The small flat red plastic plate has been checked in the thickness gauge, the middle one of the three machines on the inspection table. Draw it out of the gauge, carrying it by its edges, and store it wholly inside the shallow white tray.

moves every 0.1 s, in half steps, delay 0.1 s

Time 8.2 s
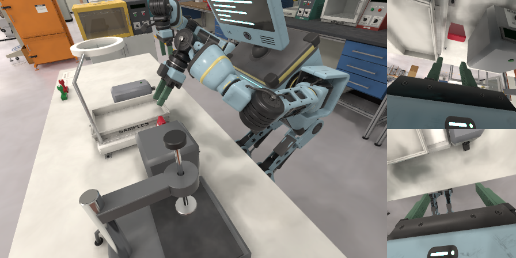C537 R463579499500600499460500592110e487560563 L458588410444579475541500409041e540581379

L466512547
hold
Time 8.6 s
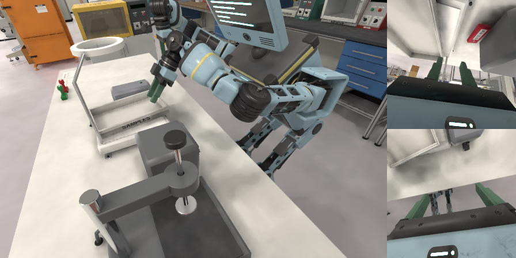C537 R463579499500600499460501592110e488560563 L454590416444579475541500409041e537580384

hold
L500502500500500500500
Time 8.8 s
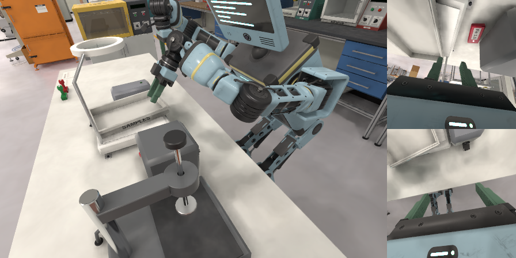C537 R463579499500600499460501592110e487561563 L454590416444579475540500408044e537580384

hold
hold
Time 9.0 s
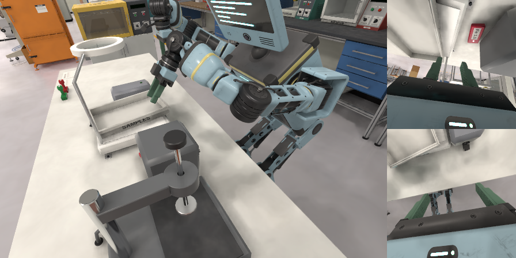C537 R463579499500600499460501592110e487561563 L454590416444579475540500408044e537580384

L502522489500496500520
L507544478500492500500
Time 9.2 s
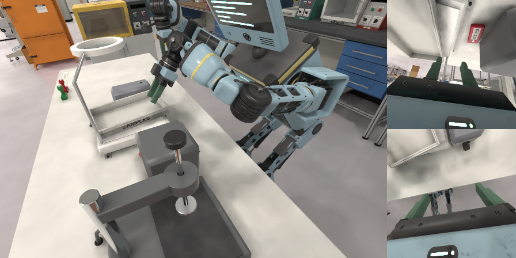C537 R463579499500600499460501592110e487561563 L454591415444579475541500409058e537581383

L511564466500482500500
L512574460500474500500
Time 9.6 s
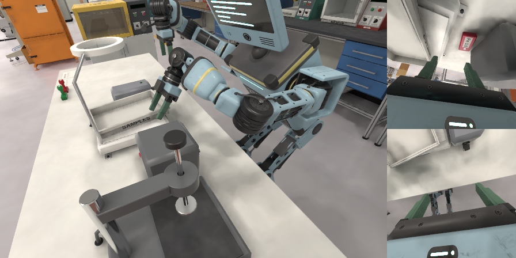C537 R463579499500600499460501592110e487561563 L457609406450579464558500418064e538590378

L516572462500482500500
L514564468500490500500
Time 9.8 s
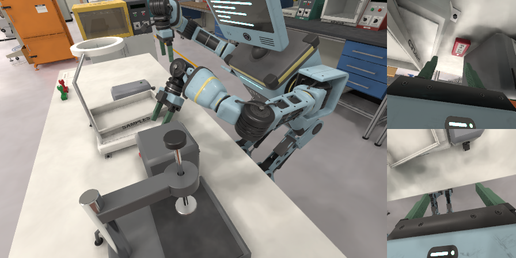C537 R463579499500600499460501592110e487560563 L459614403451579462562500421064e540594375

L510552478
L507536483
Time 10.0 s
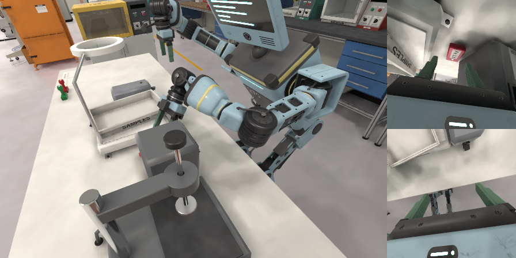C537 R463579499500600499460501592110e487560563 L460621400452579461563500423064e542597373

L503518492
hold
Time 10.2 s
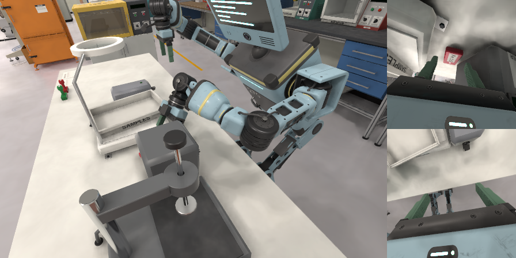C537 R463579499500600499460501592110e487560563 L460623399452579461563500423064e542599372

hold
L500500500
L500502500
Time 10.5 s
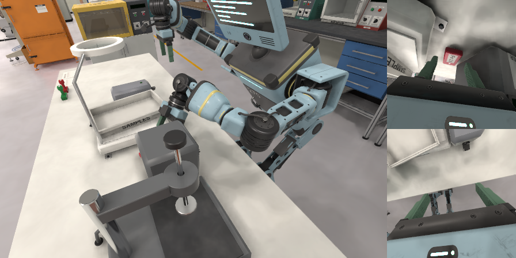C537 R463579499500600499460501592110e487560563 L460623399452579461563500422064e542599372

L494514494
L487528491
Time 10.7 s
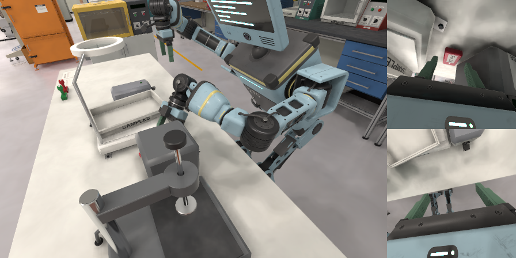C537 R463579499500600499460501592110e487560563 L460624399452579461563500422064e542600372

L483536486503500499500
L481534485
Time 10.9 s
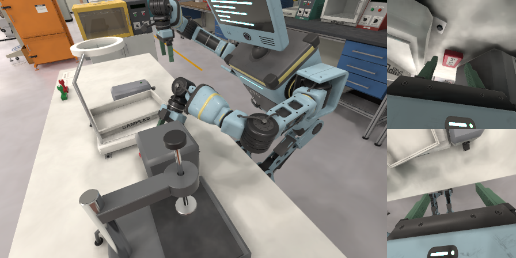C537 R463579499500600499460501592110e487560563 L458628397452579461563500422064e542602372

L483524486
L487518491
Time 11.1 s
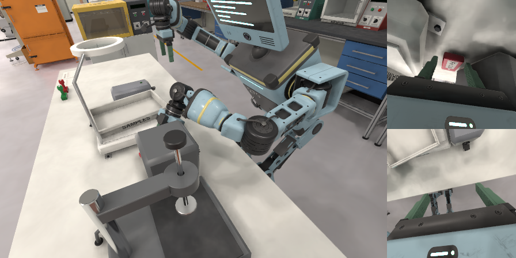C537 R463579499500600499460501592110e487560563 L456631396452579462563500422064e542603372

L492508494
hold
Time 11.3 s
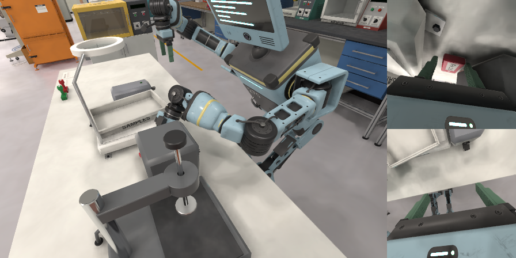C537 R463579499500600499460501592110e487560563 L455632395453579462563500422064e542604372

hold
hold
L500500500500500500475
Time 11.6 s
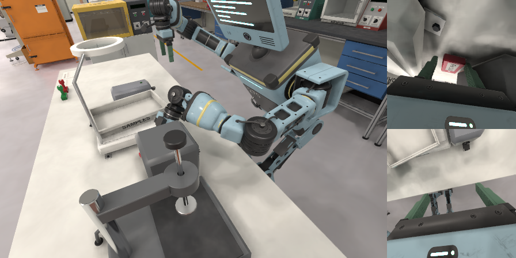C537 R463579499500600499460501592110e487560563 L455632395452579462563500422064e542604372

hold
hold
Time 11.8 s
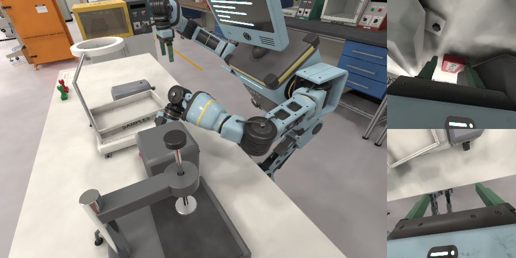C537 R463579499500600499460501592110e487560563 L455632395452579462563500422056e542604372

hold
L500496500
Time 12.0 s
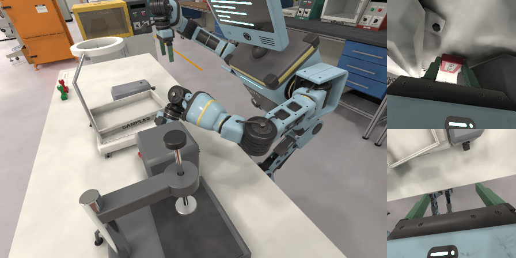C537 R463579499500600499460501592110e487560563 L455632395452579462563500422049e542604372

L498482503
L493462507e492474509
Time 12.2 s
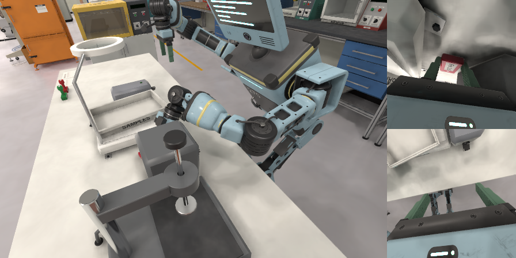C537 R463579499500600499460501592110e487560563 L455631395452579462563500422049e542603372

L488442514e486460517
L487428520
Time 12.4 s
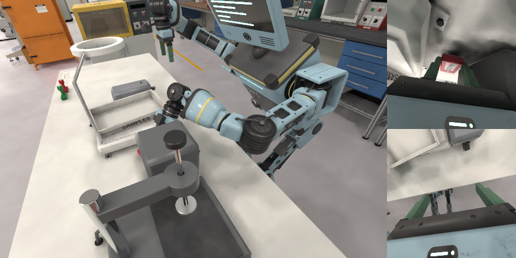C537 R463579499500600499460501592110e487561563 L454627396452579462563500422049e540599374

L485420529499504502500
L484424538499508502500
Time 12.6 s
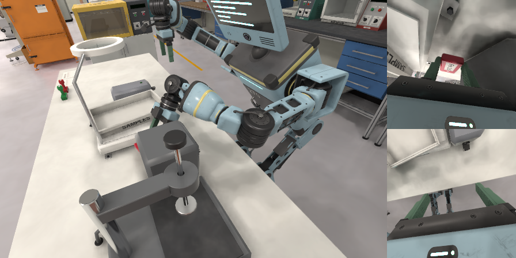C537 R463579499500600499460501592110e487560563 L452618398452579462563501422049e538594377

L481432550499514502500
L478444565500520500500
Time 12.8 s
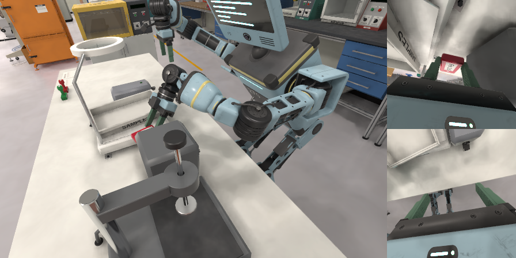C537 R463579499500600499460501592110e487560563 L450609404450579465558501419049e536590381

L476458575500526500500e481470543
L473474583500530500500e483476544
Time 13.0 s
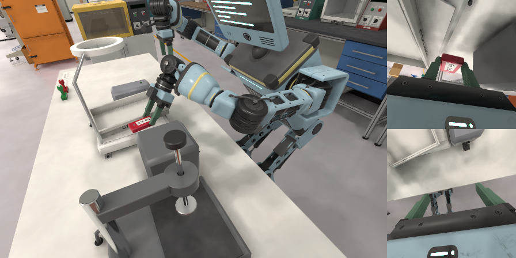C537 R463579499500600499460500592110e487561563 L447604413447579470550501414049e534587386

L472484585499530502500
L471492586499530502500
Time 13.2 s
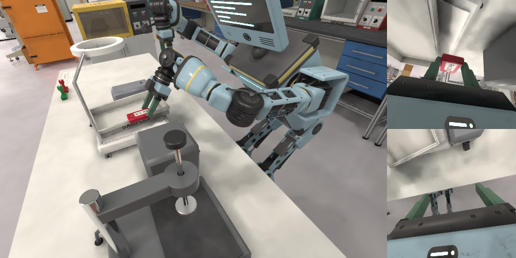C537 R463578499500600499460501592110e488560563 L445602419444579474543501410049e532585391

L472508585500526500500
L471514582500522500500
